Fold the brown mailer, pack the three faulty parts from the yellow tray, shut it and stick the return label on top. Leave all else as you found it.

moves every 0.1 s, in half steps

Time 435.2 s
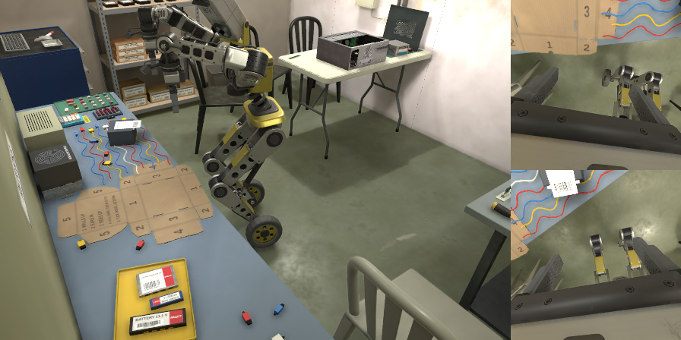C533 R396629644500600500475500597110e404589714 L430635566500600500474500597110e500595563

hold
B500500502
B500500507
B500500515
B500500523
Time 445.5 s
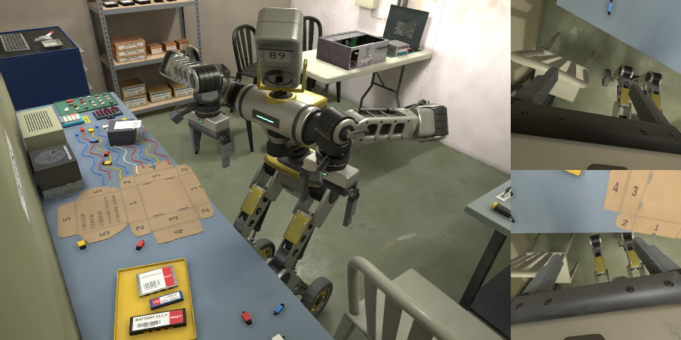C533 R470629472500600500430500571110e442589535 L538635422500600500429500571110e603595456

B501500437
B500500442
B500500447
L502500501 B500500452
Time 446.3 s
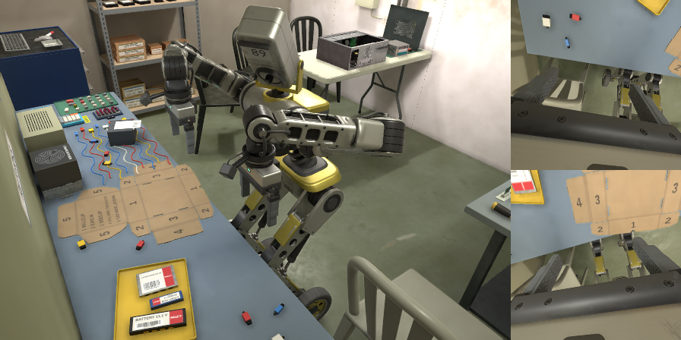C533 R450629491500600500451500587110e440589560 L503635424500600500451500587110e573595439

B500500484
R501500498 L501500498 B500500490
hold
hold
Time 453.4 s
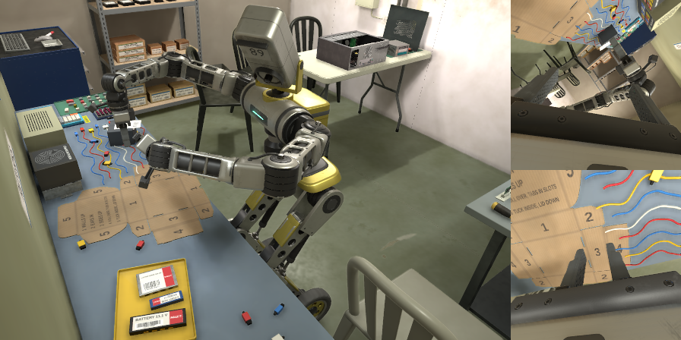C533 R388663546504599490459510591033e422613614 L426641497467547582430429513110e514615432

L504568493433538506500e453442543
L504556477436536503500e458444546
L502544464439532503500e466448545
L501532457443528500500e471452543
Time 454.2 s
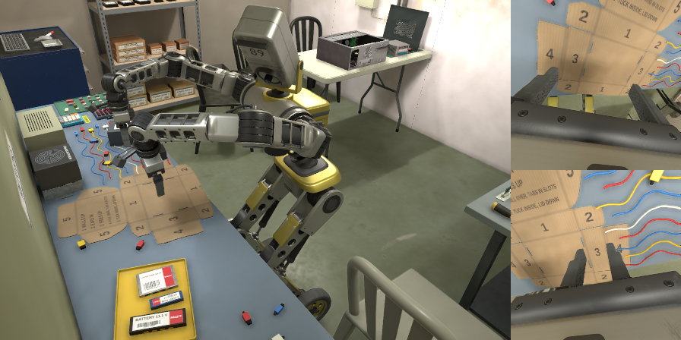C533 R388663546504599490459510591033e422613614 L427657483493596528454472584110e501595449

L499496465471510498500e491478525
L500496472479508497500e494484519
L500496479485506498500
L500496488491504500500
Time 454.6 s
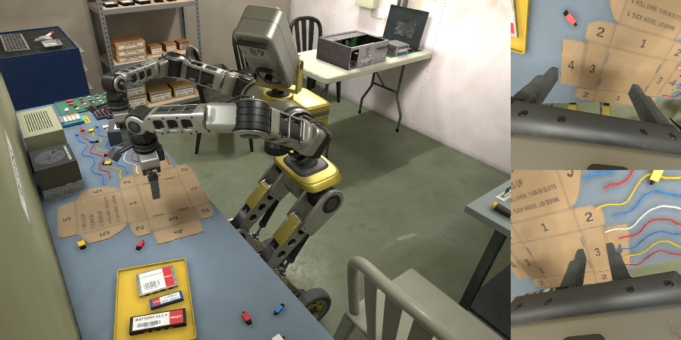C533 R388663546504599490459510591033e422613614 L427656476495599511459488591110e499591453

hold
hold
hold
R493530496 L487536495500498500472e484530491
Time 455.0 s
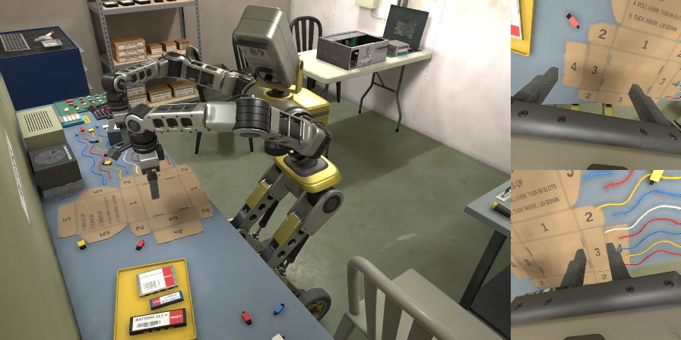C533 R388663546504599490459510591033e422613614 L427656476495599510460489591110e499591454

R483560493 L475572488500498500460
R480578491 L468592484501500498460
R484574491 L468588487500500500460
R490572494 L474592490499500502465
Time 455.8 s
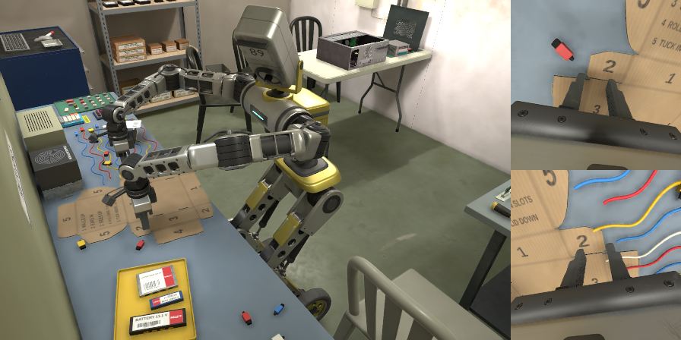C533 R384690544504599491459510591033e419625609 L418691472496599510459490590033e488613452

R500508500
hold
hold
R500524500 L501524498
R500546500e498512495 L502548497
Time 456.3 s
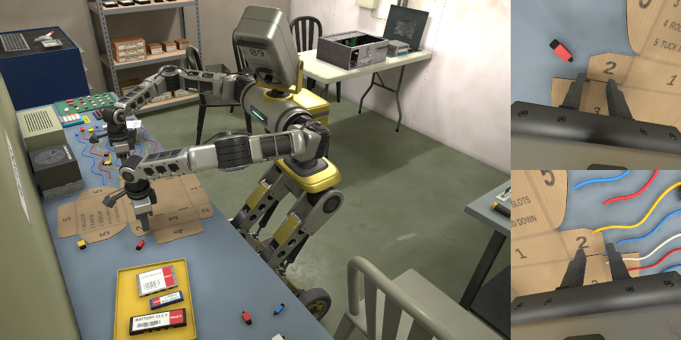C533 R384692544504599490459510591033e419626609 L418692472496599510459489590033e487615452

R501544498 L500544500
R503520495 L497520505
R506506490 L495506513
R507506483 L493506517
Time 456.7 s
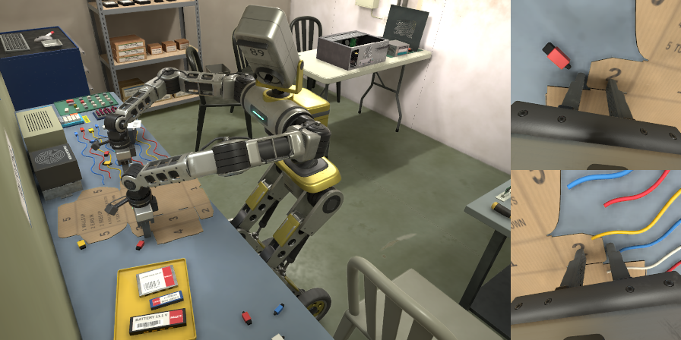C533 R384698543504600491460510591034e419627608 L418698472496600509458490590034e486618453

R506504485 L493504517
R507502488
R506498490 L496498511
R506492490 L497494510
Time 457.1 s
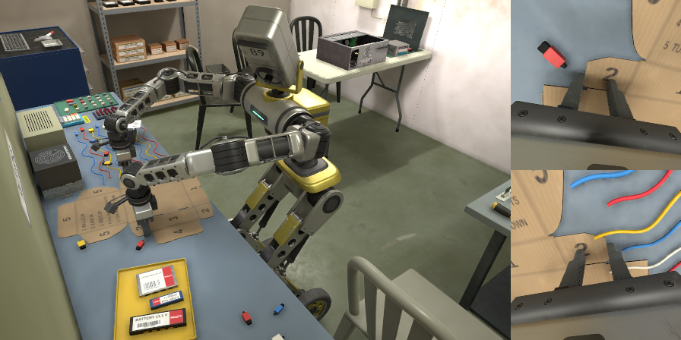C533 R384698542503600492460509591035e418627607 L418698473497600508458491590035e485618454

R506484490 L496484511
R507474488 L495474513
R507466483 L493466517
R509462480 L493462521
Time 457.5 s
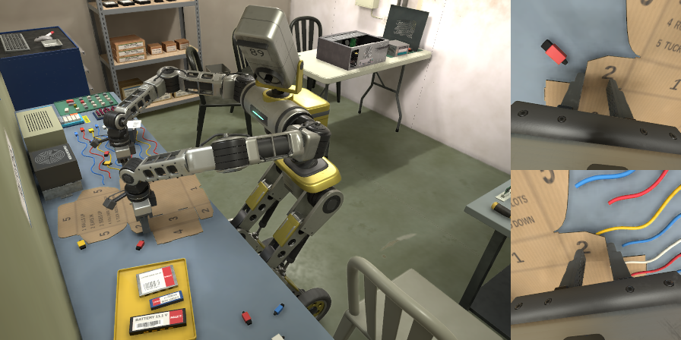C533 R385694542503600492460509591035e419625607 L417694474496600508458491590035e486616454

R513460473 L489460528
R517460466 L485462535
R519466458493498496500 L483468543508502502500
R523476451488498493500 L479476550513502505500
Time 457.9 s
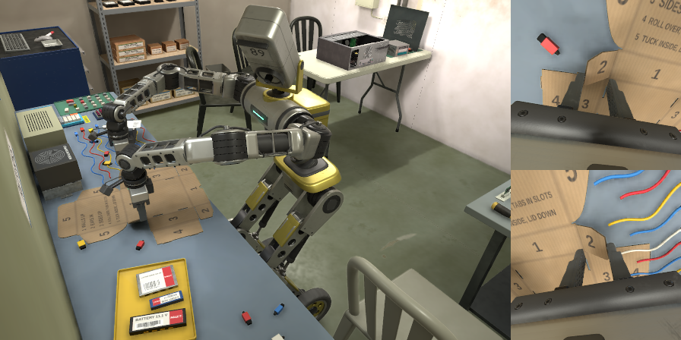C533 R387684537504600491460510591035e419622604 L415685478496600509458490590035e485612457

R526490446476500489500 L476488555522502510500
R527502444468500484500 L474502559533500514500
R525520447464498482500 L476518555538500514500e506530481
R522532453465498480500 L479534550538502514500
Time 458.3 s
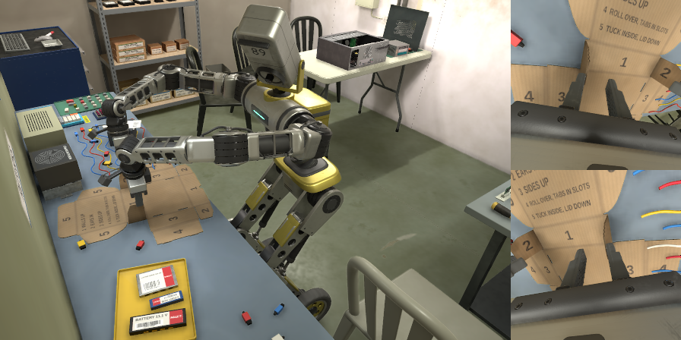C533 R392679526511595471461531587032e418624605 L410679489487595527460469587032e485614456

R516546463469500482500 L482546540534502512500
R513556473472500484500 L487558527531500510500
R510548474473500487500 L486548524528500511500
R512526479477500492500 L493528521521500512500
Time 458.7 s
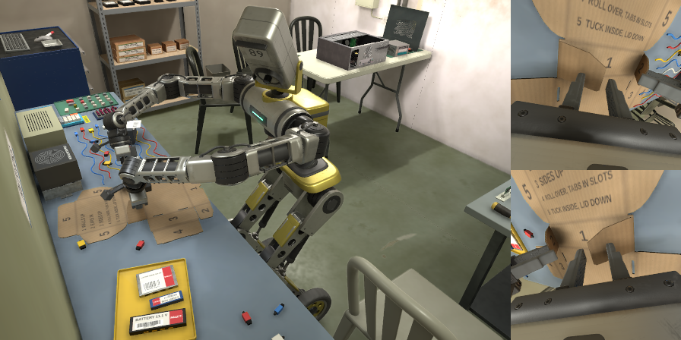C533 R395688519522585452465553578033e418634608 L407688496479585548465448577033e486625451

R506532485483500493500 L494532515516500509500
R503534490488500493500 L494532510513500505500
R503528495 L497526505
R502512497 L498512503
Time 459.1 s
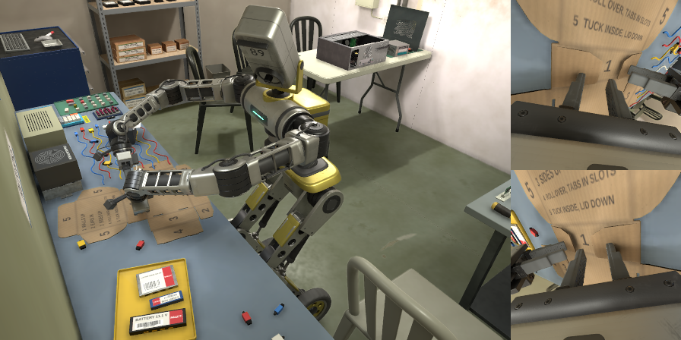C533 R396693517525579444468561572033e419639608 L406693498475579555467439572033e487631450

R502470497500500500500e497476501 L498472503
R507428499 L504428505
R530414517 L531414510
R555438537502500501500 L565438516498500499500e545442461
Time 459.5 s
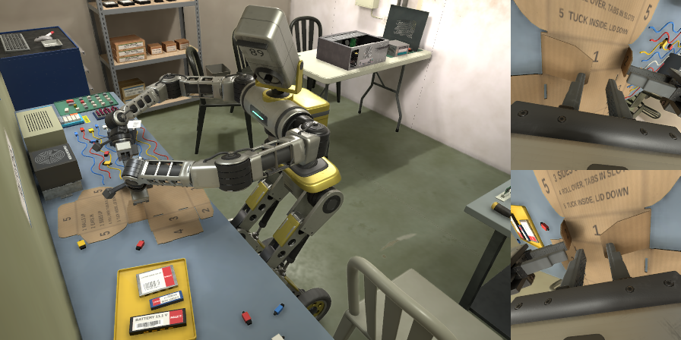C533 R398682518525579444468561572033e419633612 L408682500475579555467439572033e490624448

R567476560510500503500 L591478510491500495500e552440460
R571506579519500506500 L606506500482500492500
R566526594528500511500 L613526487473500487500
R559534599535498515500 L614532477466500483500
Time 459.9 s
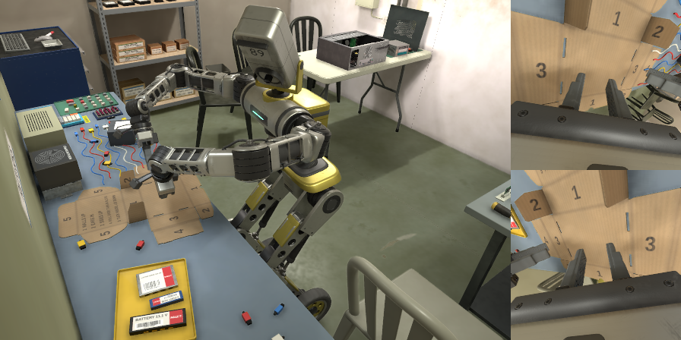C533 R413681533520587454465550579033e424628627 L430681500479587545464450579033e501612441

R554536604537498516500 L612536471461502483500
R552536603540500515500 L613536469461502483500e524438511
R552536603540500515500 L613534469462500481500e516454512
R549530596537500516500 L605530472464500482500e513482501
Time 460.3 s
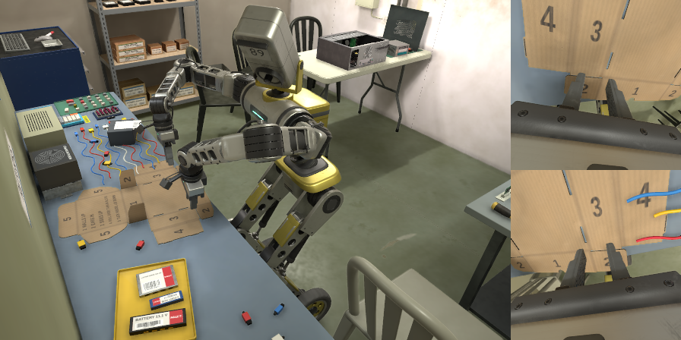C533 R424688555509598480460522589033e430626637 L454688494491598520459478589033e507600441

R530520561522500510500 L565520482476500489500e507500495
R511506522510500503500 L523508492
hold
hold
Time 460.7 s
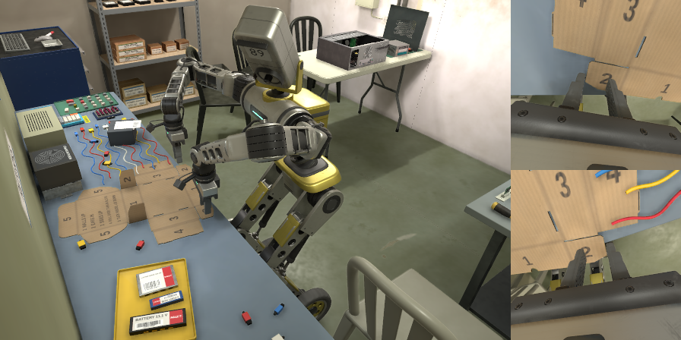C533 R428690563504599490460510591033e432626640 L462691491495599509459490590033e508600441

hold
hold
R499528502 L502526501
R501550503 L503546499e485542489
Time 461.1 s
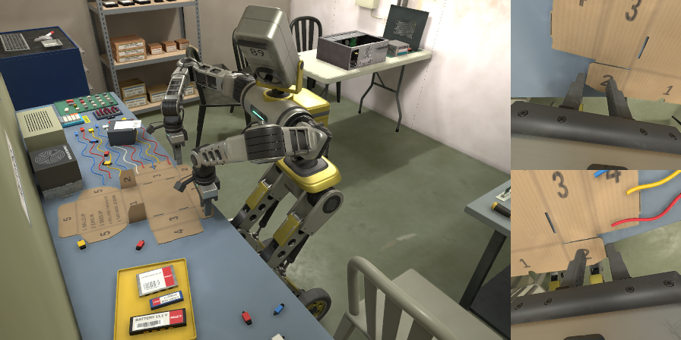C533 R428694564504599491460510591033e431627640 L463694492496599509459490591033e507601441

R503542499 L501542503e485544489
R504520493 L497522505
R507508488 L493508512
R507504483 L493504517
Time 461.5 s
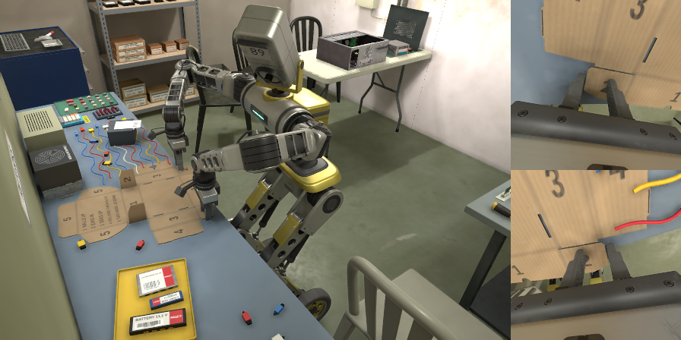C533 R429698562504600491460509591034e430629638 L462698493496600508459491591034e504607440

R506504485 L494504515
R504502489 L494502510
R504498489 L494498510
R504492489 L494492510
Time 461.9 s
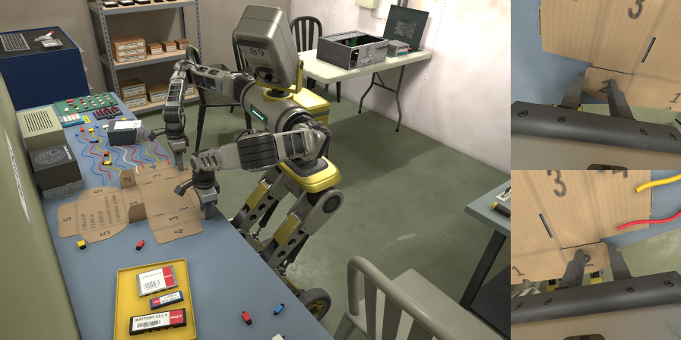C533 R429698562503600493460508591035e429629636 L462698493497600507458492591036e503606441

R506482490 L494482510
R507472488 L495474513
R509466484e498482495 L493466517
R509464480 L490462522
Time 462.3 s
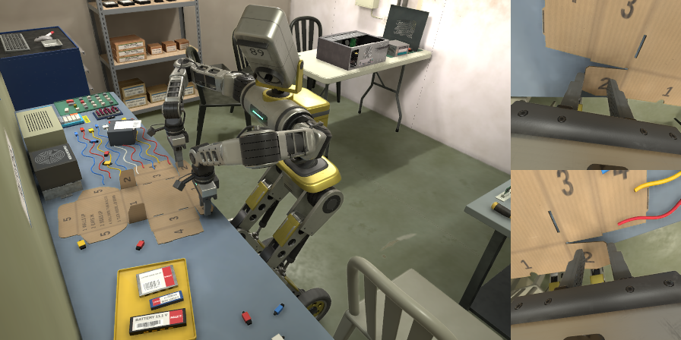C533 R429692561503600493460508591036e429626636 L462692494497600507458492591036e504604441

R513462473 L487460527
R516462468 L483462534
R519468458491500495500 L480468544510500503500
R522478453486498492500 L477476549515500506500e488496514
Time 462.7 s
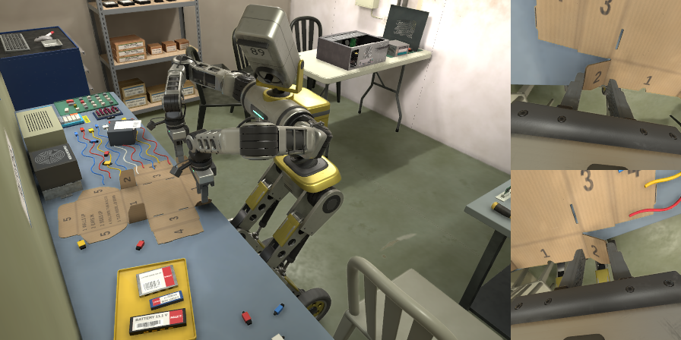C533 R432683555504599491460510591035e427623633 L459684500496600509458490590036e503601443

R523490446476498489500 L474488554524502511500e496508500
R525502443467500486500 L473502556533502514500e502528485
R524516445462500481500 L474518554539500517500e505544475
R522530453462498481500 L476532546540500515500e506552473
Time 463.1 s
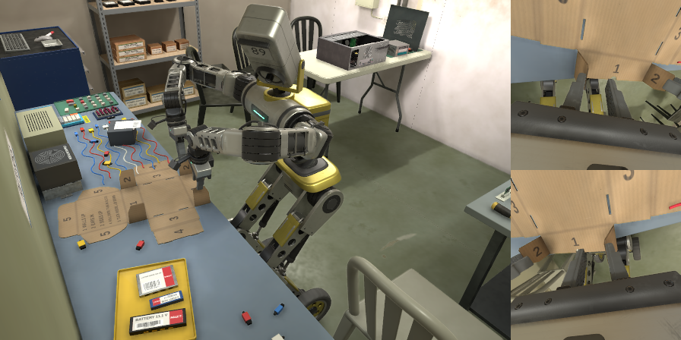C533 R437679544513594469462534586030e427623633 L454679511485594530461466586031e504603442

R517544461464500482500 L481544538536500513500
R512554470470500483500 L485554526530500512500
R508544473473500487500 L485542526527502513500
R511528481477500492500 L493528521521502512500
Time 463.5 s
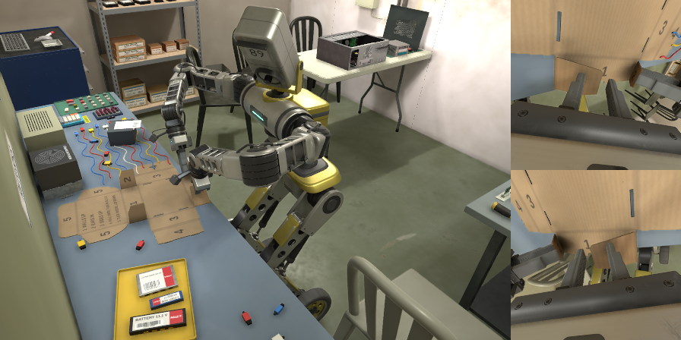C533 R440688538523584451466554577033e429631636 L451688517478584550465446577033e504614437

R508532486482500495500 L494532515516500509500
R504534489487500495500 L494534510512498507500
R501526494 L497528505
R501510498 L499512502502500501500
